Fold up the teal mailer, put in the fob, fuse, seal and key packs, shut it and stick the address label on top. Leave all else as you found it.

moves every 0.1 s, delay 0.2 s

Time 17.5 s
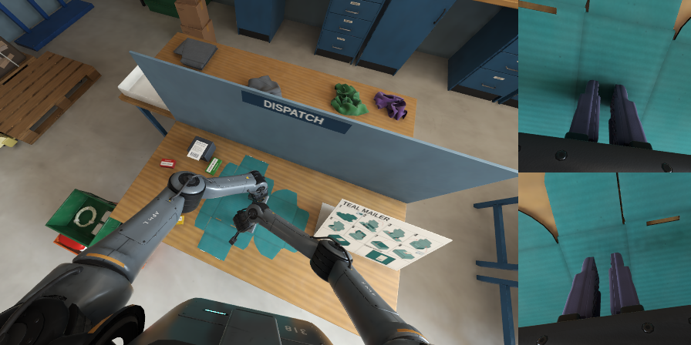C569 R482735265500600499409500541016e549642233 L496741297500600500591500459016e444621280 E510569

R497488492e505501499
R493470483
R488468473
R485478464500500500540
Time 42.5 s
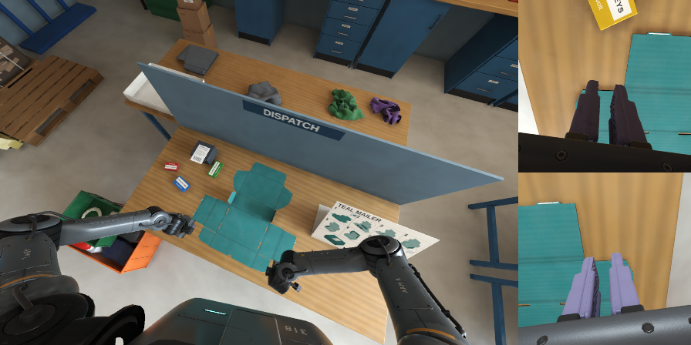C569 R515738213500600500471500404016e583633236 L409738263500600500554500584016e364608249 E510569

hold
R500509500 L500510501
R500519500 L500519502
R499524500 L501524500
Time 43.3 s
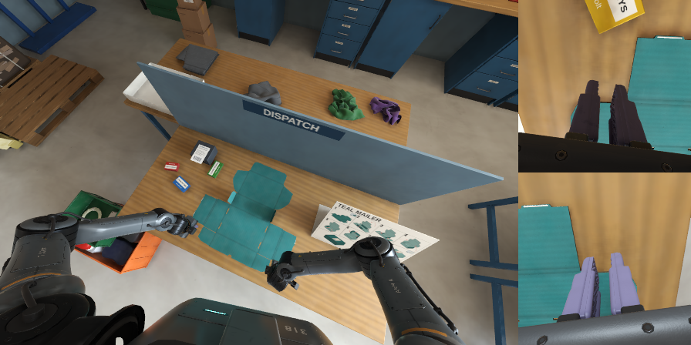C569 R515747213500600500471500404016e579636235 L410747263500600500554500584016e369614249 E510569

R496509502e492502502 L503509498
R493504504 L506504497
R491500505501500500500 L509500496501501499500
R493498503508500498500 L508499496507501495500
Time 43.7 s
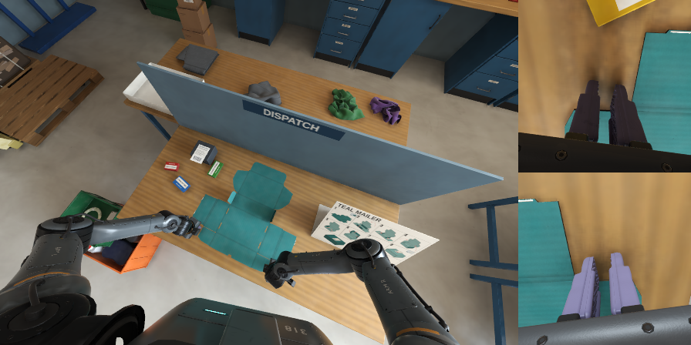C569 R513753214500600500471500404016e574638234 L412753262500600500554500584016e373619249 E510569

R493496503515500497500 L508497496513500490500
R493495503519500496500 L508496496515500488500
R492494503518502496500 L508495496515499488500
R491489501512514497500 L508490494510487492500
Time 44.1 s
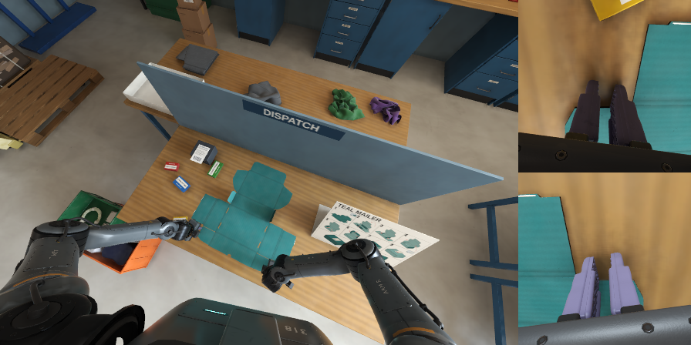C569 R512753215504599511471511405016e571639233 L412753261505599511554488583015e370618246 E510569

R491486500505525500500 L508487492503476496500
R494491500501519501500 L509492494500482497500
L508498496
hold
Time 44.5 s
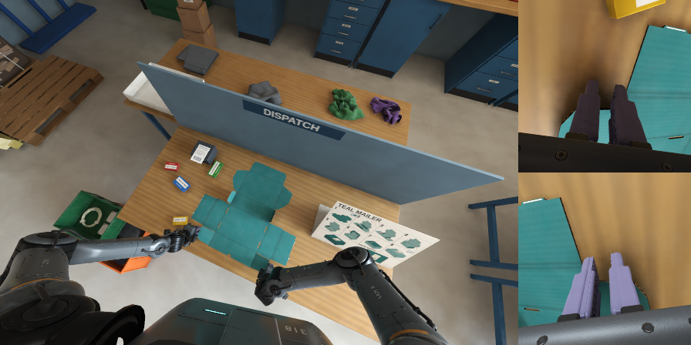C569 R510749214515596525455529416016e570643226 L413749260509596528535471589016e366616239 E510569

hold
R492487504496501505500 L511489496494500500500
R487476506491501508500e521495498 L515478493488500502500e495486513
R482475510488500509500e518497492 L522476491485500503500
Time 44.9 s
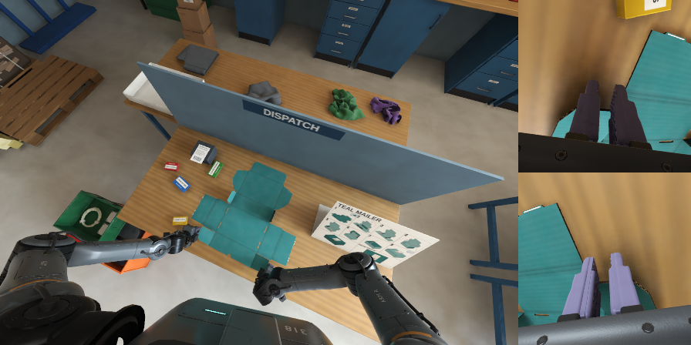C569 R511749214517596524450529418016e570644224 L413748260508596528530470591016e366616238 E510569

R477481513488499509500 L526481489485500503500
R469490516489496507500 L534490486487504503500
R462499519491493505500 L540499483490507503500
R461506519495493503500 L540506483494508502500
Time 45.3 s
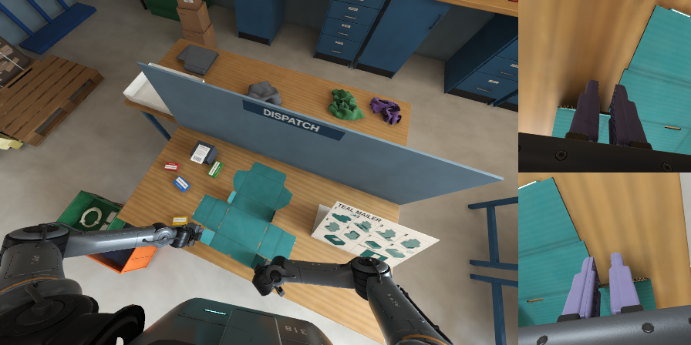C569 R503739218505600508448509415016e577643221 L420739256503599510531490595016e365613244 E510569

R466510517499494501500 L536510485498507501500
R472515513500496500500 L529515487
R479519509 L521519490500501500500
R487520506e478499507 L514520493
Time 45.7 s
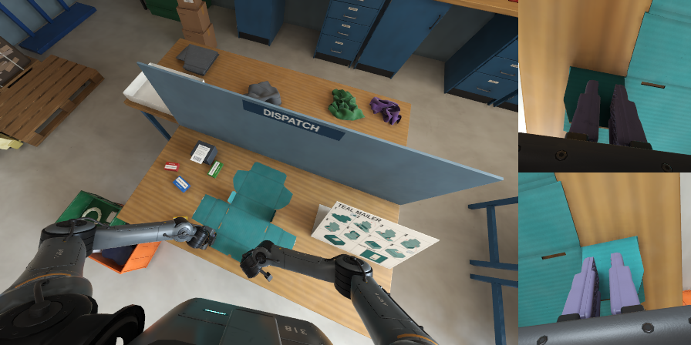C569 R488741226500600500457500410016e563646222 L437741250500600500541500591016e375622247 E510569

R492517504 L509518496
R496514503 L504514498
R499507500 L500507500
R507488496 L493488503
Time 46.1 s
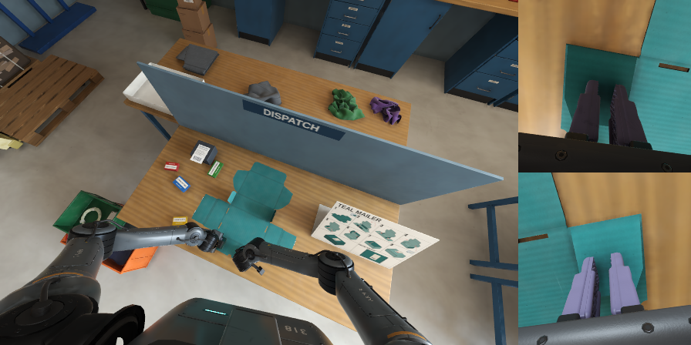C569 R481749229500600499458500409016e552646225 L443749246500600500542500591016e383629246 E510569

R516471492 L484471507e478479505
R527469489 L473469513e472472506
R535477485 L465477517
R538489482 L463489517
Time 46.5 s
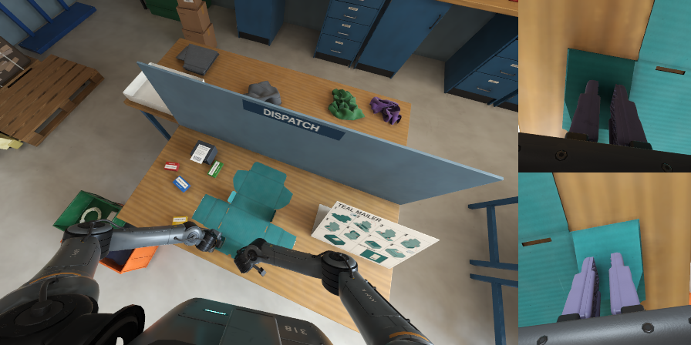C569 R484745227500600500458500409016e558646224 L441745248500600500542500591016e379626247 E510569

R539498485e537490498 L464498519
R548502495e542484504 L465502533
R558502505e548479505 L467501548
R563502511500499500500 L468502555500501500500
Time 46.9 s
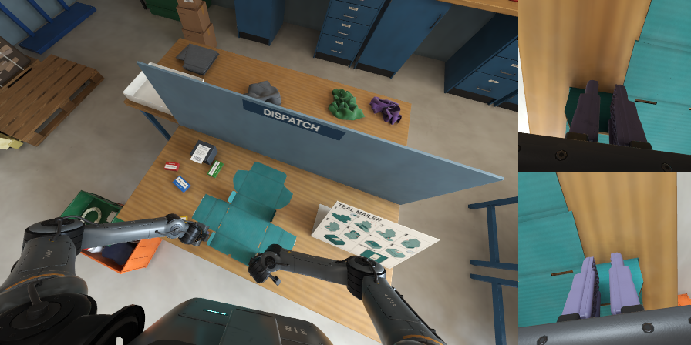C569 R499739220500600500458500409016e575643222 L425739255500600500542500591016e369616248 E510569

R561503512500498500500 L469503554500503500500
R558506513500495500500 L472505553500505500500
R553507515500492500500 L478507551500508500500
R546507515500491500500e523479505 L483506544500508500500
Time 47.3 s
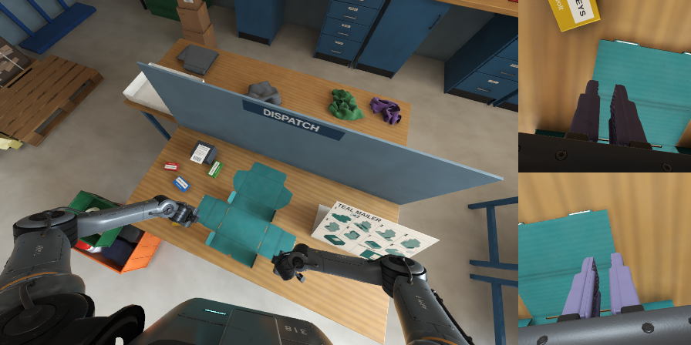C569 R522740223500600500459500409016e596633223 L412740275500600500543499590016e369612252 E510569

R536506511500493500500e516483504 L486505534500507500500
R519503506 L491503519
R506501501500499500500
L499500499
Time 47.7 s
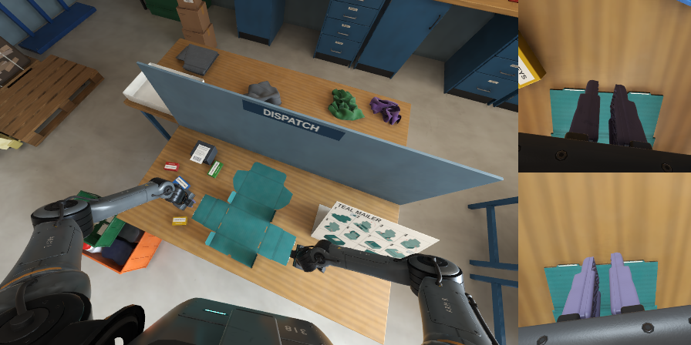C569 R546743230500600500470500405016e607624224 L403743297501600500554499584016e375614259 E510569

hold
R500502501 L500502500
R498510501 L502510500
R496518501 L504518499
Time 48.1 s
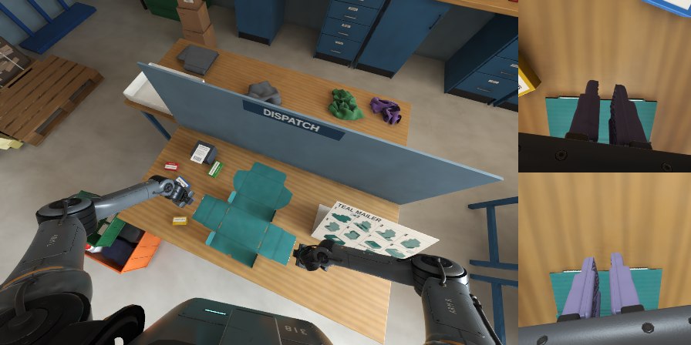C569 R547743230500600500471500404016e607624224 L402743298501600500555500584016e376614260 E510569

R495520502 L505520498
R496517502 L505518498
R496513502 L504513498
R496509502 L504509498
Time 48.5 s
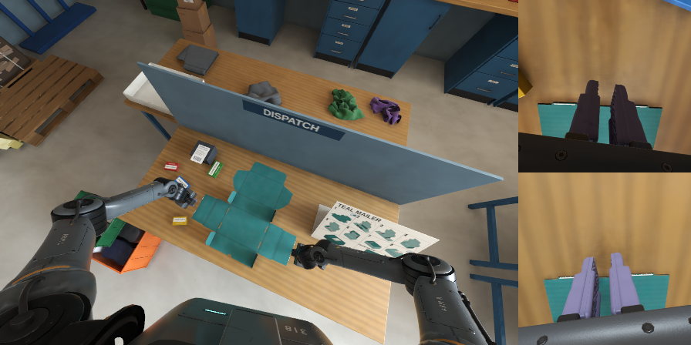C569 R546750231500600500471500404016e603627224 L403750298501600500554500584016e381619260 E510569

R493504503 L506504497
R490500504501500500500 L510501496501500500500
R492499504508500498500 L507499497507500496500
R493497503515500496500e499502500 L506498497513501491500
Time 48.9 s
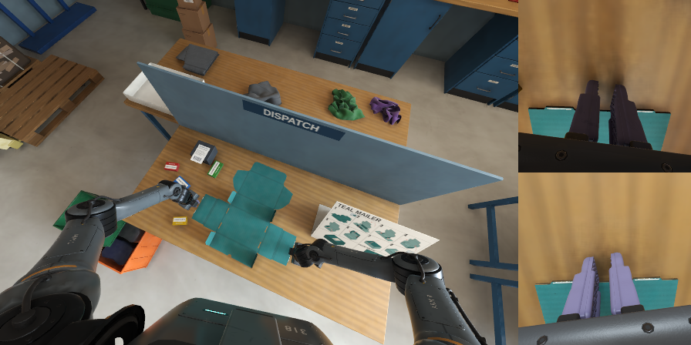C569 R544754232500600500471500404016e600630225 L405754297501600500554500584016e384622260 E510569

R493496503519500496500e496503503 L506496495515501488500
R493494503518502496500 L507494496515499488500
R491490502511514498500 L507490496510487492500
R491487500505525500500 L507488494504476496500e489495488
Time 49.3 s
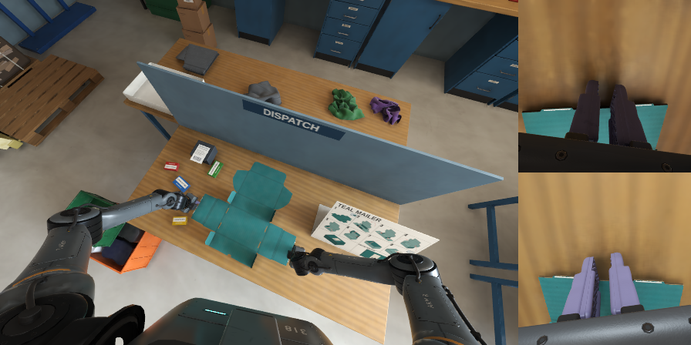C569 R543753232507598518472519406016e599630225 L406753296509598516553481583016e376619254 E510569

R494491501502519501500 L508492495501482498500
R495496502
L507500497499499498500
hold
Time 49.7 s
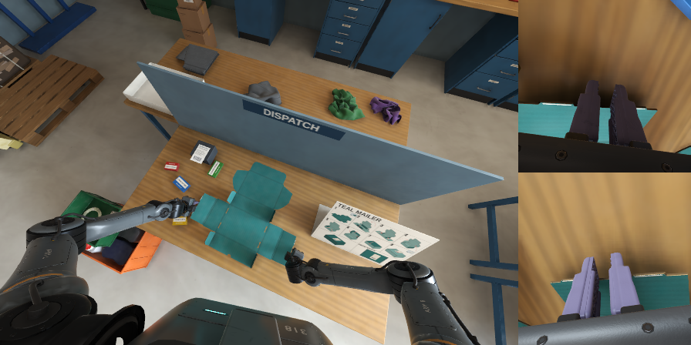C569 R542749231517596524451529418016e598633219 L406748296508595529531470590016e371617248 E510569

L507501497
R495497503500501502500 L508499497498500498500
R492488504496501505500 L510490496493500499500
R487479506491500508500 L514480494488501501500
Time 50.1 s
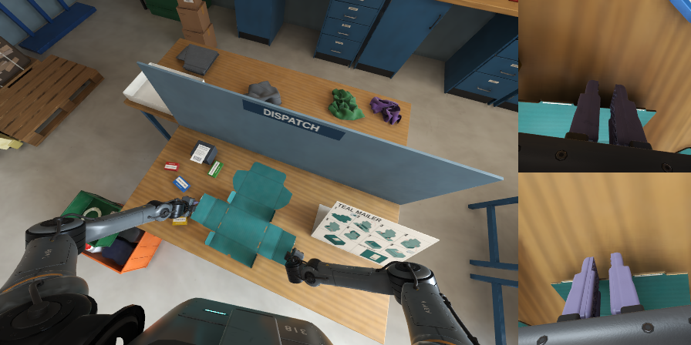C569 R542749231517596524450529418016e598633219 L406748296507595529530470591016e371617248 E510569

R481476510488500509500 L521478491486501502500
R475480513488500510500e497504494 L527481488485501503500
R466489517490497509500e482510508 L535490484486504503500
R460498521492494506500 L542500482489507502500
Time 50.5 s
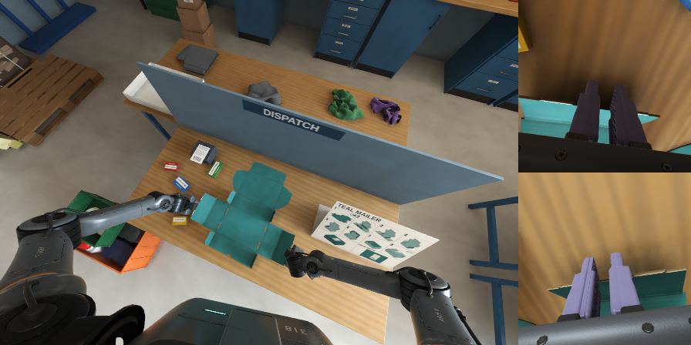C569 R540743232511598514449518416016e603632214 L408742294505598518531481593016e370613251 E510569

R460505520495492503500 L540506482494508501500
R464509518498493502500 L537509484498507500500
R470515514500496501500 L532516485
R478517510 L523519489
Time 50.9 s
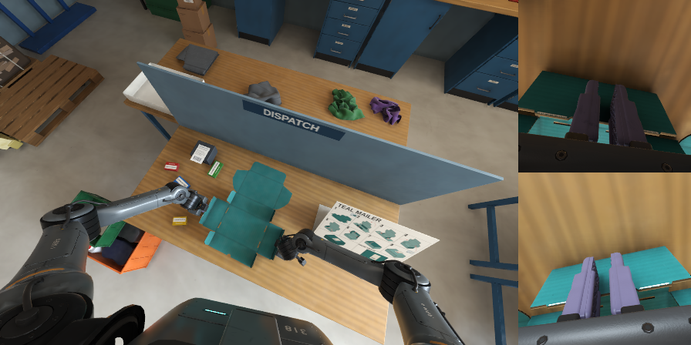C569 R524740240501600500455500411016e592637219 L425739287500600501539499592016e378618257 E510569

R498502500 L502503498
R518485491 L482484508
R532485486502500504500 L468484515498500497500
R538494483503500507500e550477484 L463494517496500493500
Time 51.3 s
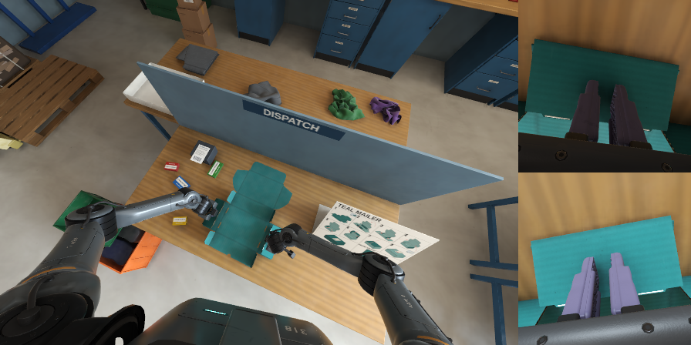C569 R516744244500600499458499409016e583640223 L433744283500600500542500591016e383623257 E510569

R536507483504500508500e541479484 L467508516496500491500
R526519487504500508500e525487485 L474519513497500492500
R512526493502500505500e504499492 L487526505498500495500
R501528499e489508500 L500528500
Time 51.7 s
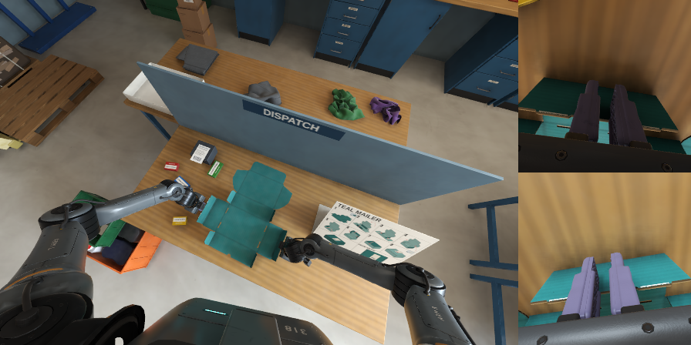C569 R530741238492600504458500409016e601632216 L419741290509600496542500591016e376617257 E510569

R497518502 L503518499
hold
hold
hold
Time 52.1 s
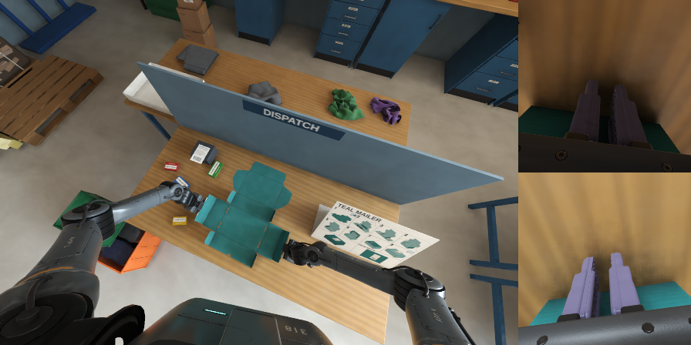C569 R533752236487599505458500409016e600634215 L416752291513599494542500591016e383622258 E510569

R489502505 L509503496
R478505510 L517505493
R478504510 L517503493
R486501507 L512500495
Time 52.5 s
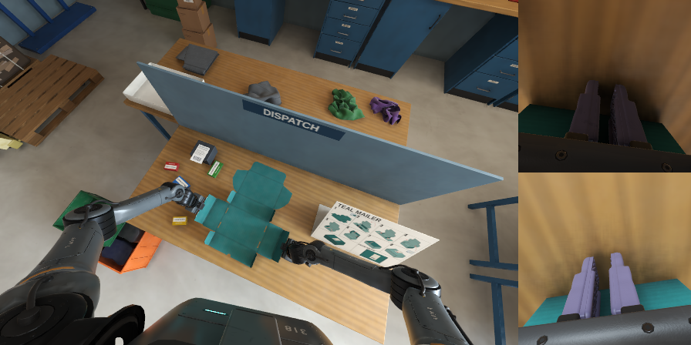C569 R529752238487599506458500409016e598635215 L419753290513599494542500591016e383623258 E510569

R493498504 L508498496
R495495502 L505496498
R494491503 L506493497
R492488504 L508490497
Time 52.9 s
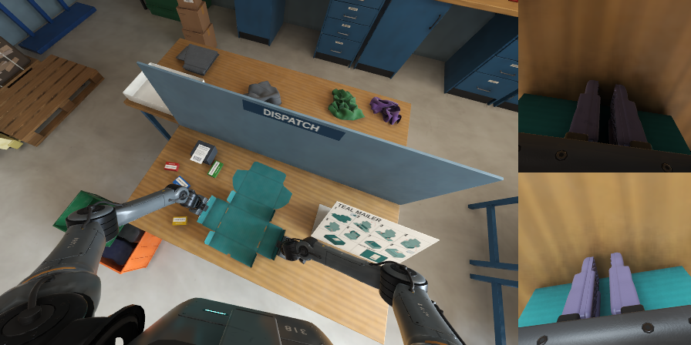C569 R525753240489599505458500409016e593637217 L422752288512599495542500591016e384624257 E510569

R490484505 L510485496
R488480506 L512481495e491490502
R485479507 L515481493e492490502
R482480509 L518482492499501498500
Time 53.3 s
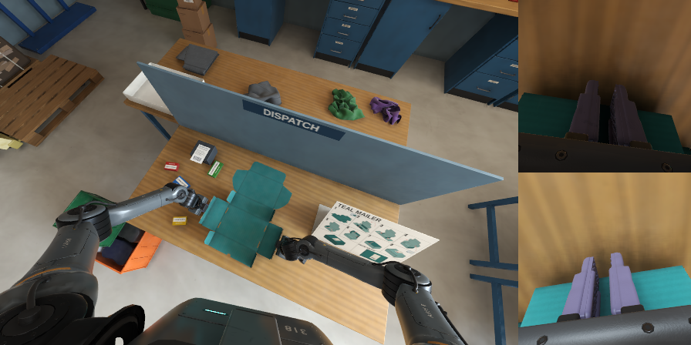C569 R524748240489599505458500409016e595636217 L423748288511599495542500591016e381622257 E510569

R480484510 L520485491
R479488510 L521489490
R477492511 L523493489
R476496511 L524497489
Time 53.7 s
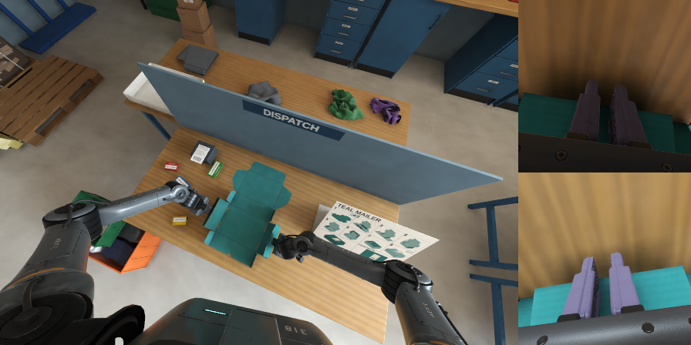C569 R519739243489599504458500409016e595636218 L428739286511599495542500591016e377618257 E510569

R476500511e485506510 L524501489
R483505508501500501540 L520504491499500498540
R510508496500500500540 L498506501500500498540
R539510482500500499540 L473506512500500499540
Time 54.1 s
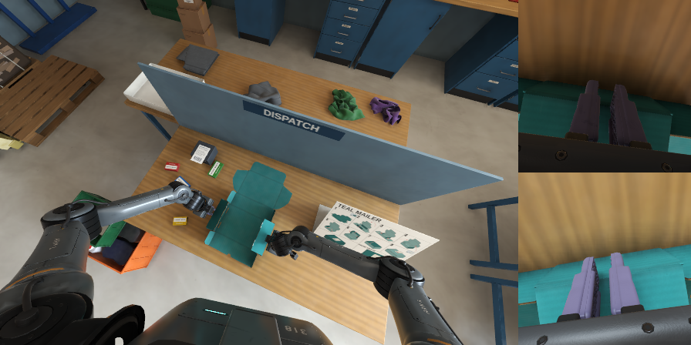C569 R511734247487599506458500409016e591637221 L434735283512599494542500591016e377617257 E510569

R550504477500500499540 L458500519500500499540
R543491478500500500540 L453489520500500500540
R522475478500500500540e529480487 L466469501500500500540
R500462476500500500538 L487452477500500500540
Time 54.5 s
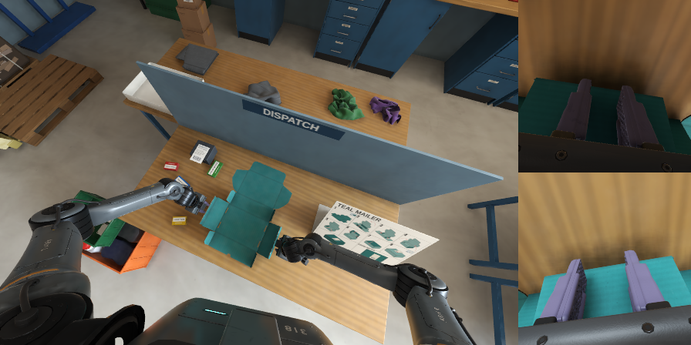C569 R523735241487599506458500409043e600633217 L425735287513599494543500590030e374614257 E510569

R482458477 L504457459500500500538
R474463478499500499500 L522473449
R464478480 L536490444499500498500
R453492483499500498500 L542501443e504511495
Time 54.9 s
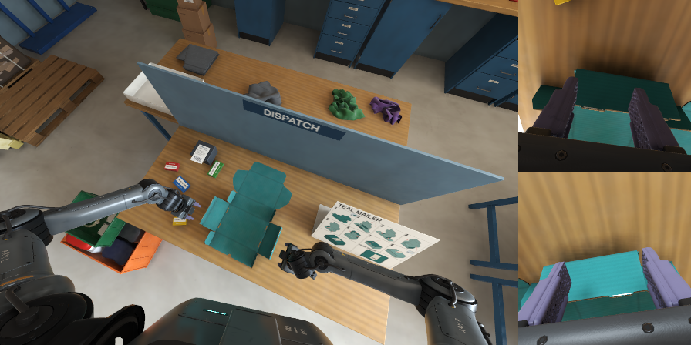C569 R524719230487599506458500409085e609627211 L418718277513599494543500590061e362602251 E510569

R448498484 L544508445499500499500
R449502486499500498500e448529500 L546513449499500498500
R457517494e456519510 L547526457
R464531502e466509520 L545538468
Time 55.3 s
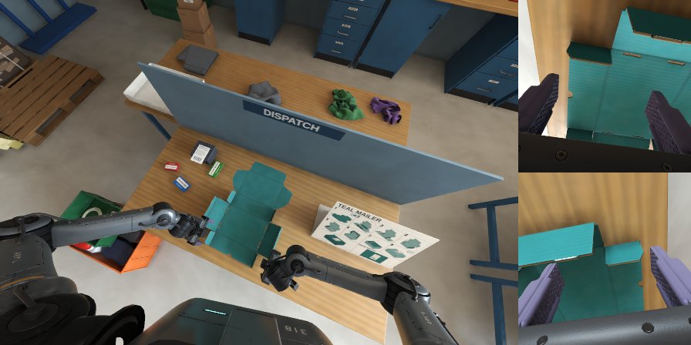C569 R507715223489599505458499409094e594639211 L434718256515599494543500590094e363606247 E510569

R478538507 L545542475
R489539505 L541539478
R496536502 L533533482
R500529502 L526527485
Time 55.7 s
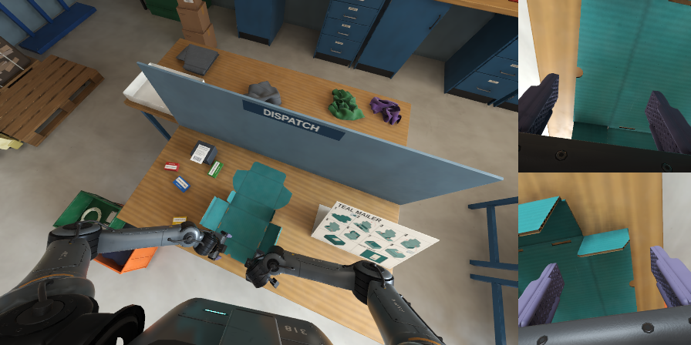C569 R491729223491600504458500409094e577644218 L456735239516598493543500590094e376624246 E510569

R501517501 L514515492
hold
hold
hold
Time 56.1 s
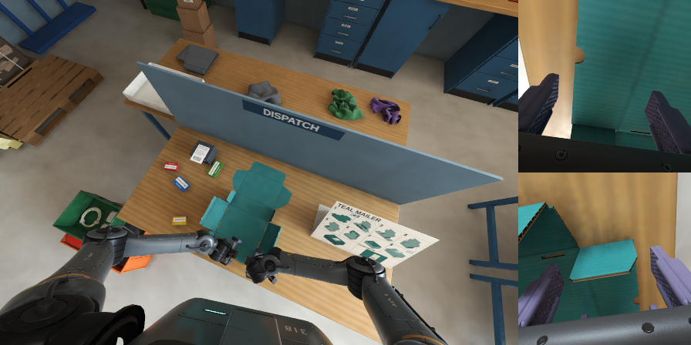C569 R490739223491599504458500409094e574644221 L465744234516598493543500590094e387634243 E510569

R502505501 L502511499498500501500
R502509501 L502522499497500502500
R503507502500499500500 L502519499498499501500
R502502503 L500511500
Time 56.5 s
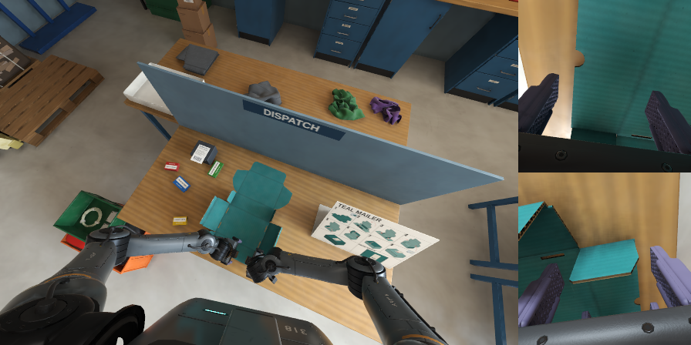C569 R491740224491599504458500409094e574644222 L466747234515598491543502590094e389635243 E510569

R501500504 L499508501500500500500
R502499505 L500507500
R505495509 L500508499
R507490513500500499500e504497505 L500511499
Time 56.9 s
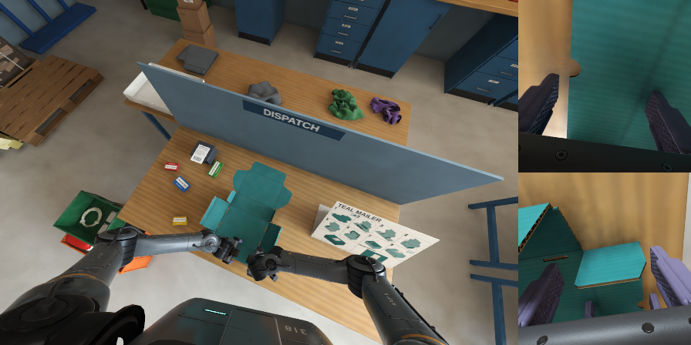C569 R491741225490599504458500409094e574644222 L466752234515598490542503591093e393638242 E510569

R509487517499500498500
R511485521500501497500
R514486525500501496500
R514488528500500496500
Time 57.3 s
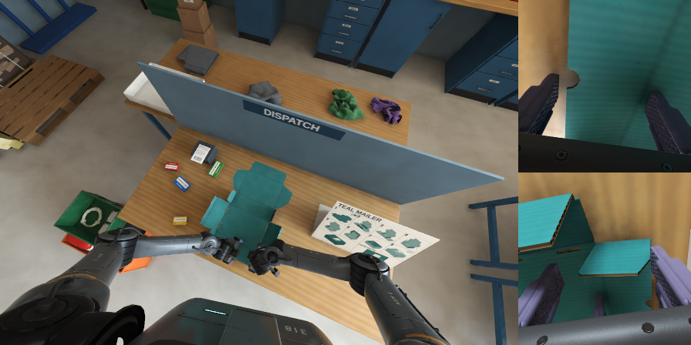C569 R494737230491600502459498409094e575643224 L466753234516599493542500591094e392638242 E510569

R514493530500500497500
R515498531500501496500
R516504530501501496500e497496514
R515509527502500496500
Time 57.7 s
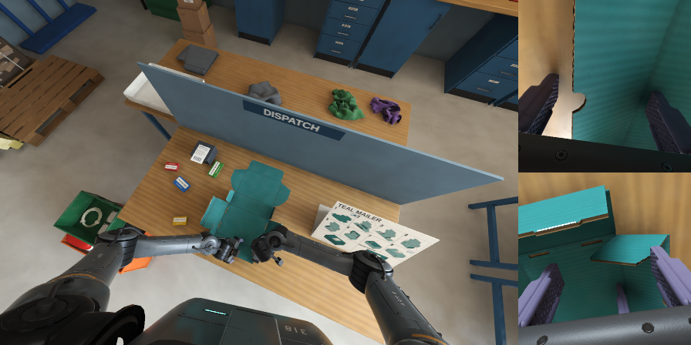C569 R498732240494600499459497409094e576642225 L467753235516599494541499591094e392638242 E510569

R514513522502500496500
R511515515502500496500 L497508495495501501460
R507513506 L500502500497501501460
L502496506499500501460
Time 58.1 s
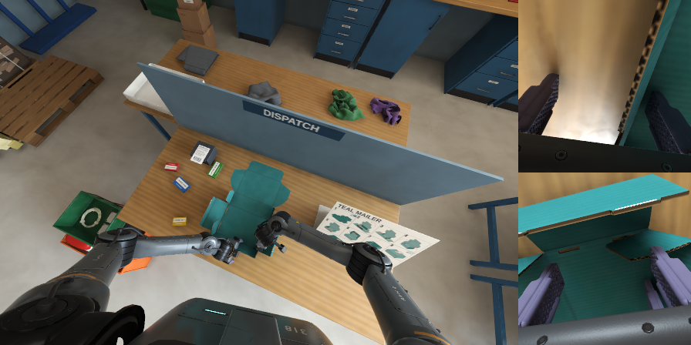C569 R502732251496600497458496409094e575640230 L466753235516599494542499591094e392638242 E510569

R502509495 L507495515499500500500
L509497520e510499512
L507499515
R501509495503500498500 L503500506
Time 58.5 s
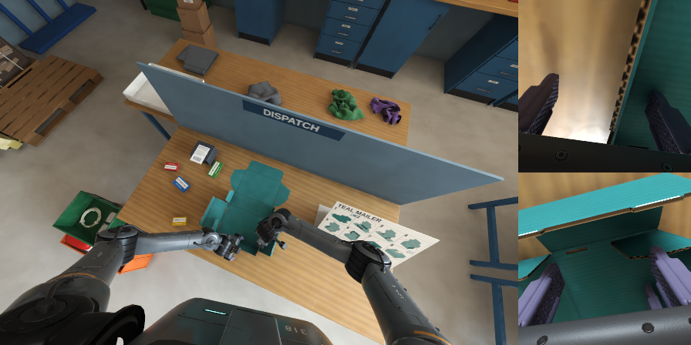C569 R504733253498600497458497409093e574640231 L468751240516598493542499591094e393637243 E510569

L500500500
R502507496 L500500499500500500460
R506495506503500499500 L499500498500500500460
R512483520504500501500 L499500498500500500460
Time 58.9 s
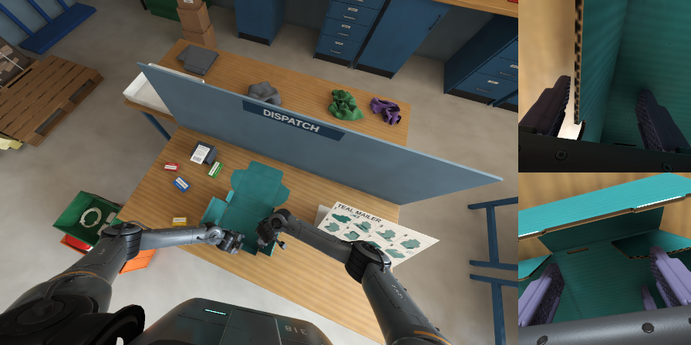C569 R504733254498600498458497409093e574640231 L470751243516598493542500591071e395638246 E510569

R518484538505500504500 L500500500500500500460
R522495547504500505500 L500502501500500500490
R520511543502500504500 L499506497499500500490
R516522535502500503500 L498509496499500501494
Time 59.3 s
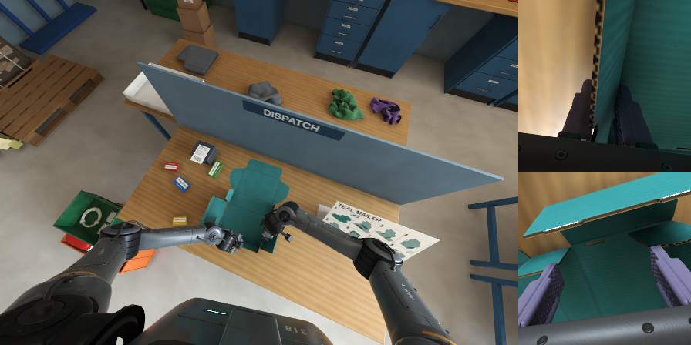C569 R510728265494600502458499409094e579637233 L470751244517598494542499591016e395637246 E510569

R509529521 L498511496499501501493
R504531507 L499511496499501501482
R499499499 L500501500500500500500
hold
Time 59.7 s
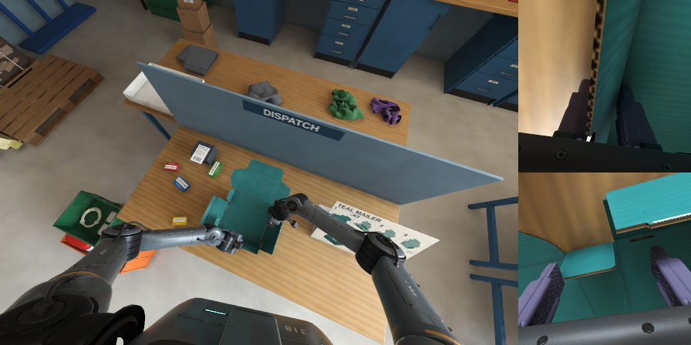C569 R516734277491599505458501409094e581634237 L470753243516598494542499591028e395638246 E510569

hold
hold
hold
R501507500 L500501500
R501514500 L500502500
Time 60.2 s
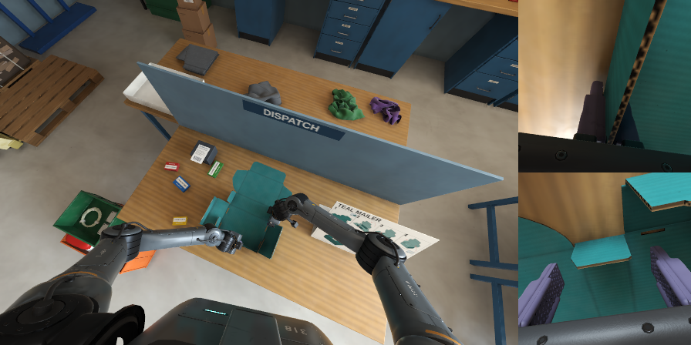C569 R516734277491599504458500409094e581634237 L470752243517598495541498591007e395638245 E510569

R502516500 L500504500
R502514501500499500500 L500505500
R502509501 L500507500
L500509499
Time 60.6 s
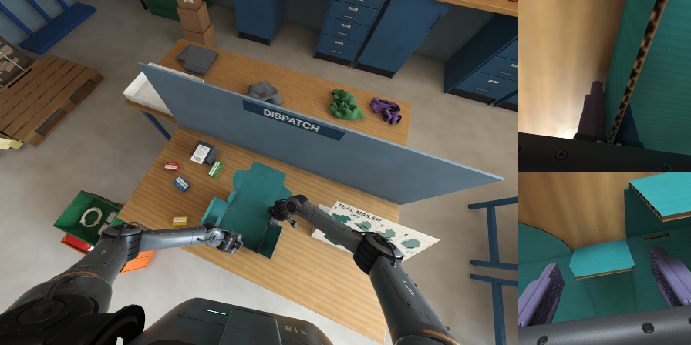C569 R516739278491599504458500409094e579635237 L470753243517598495541498591007e396638245 E510569

hold
hold
hold
hold
hold
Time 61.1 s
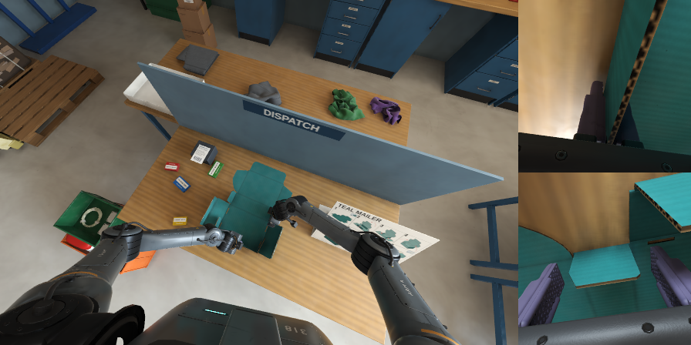C569 R516741278491599504459500409094e578635237 L470753243517598495541498591007e396638245 E510569

R502499499
hold
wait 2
R499500495
R497499490
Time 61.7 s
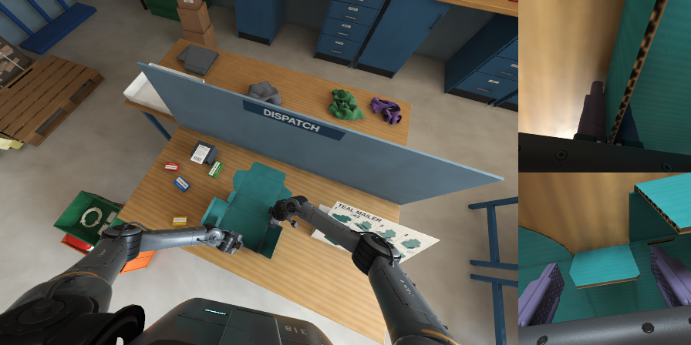C569 R517741278491599504459500409094e578635236 L470753243517598495541498591007e396638245 E510569

R496495486
R495490485500500499500
R493488482499500498500
R491487479498500498493
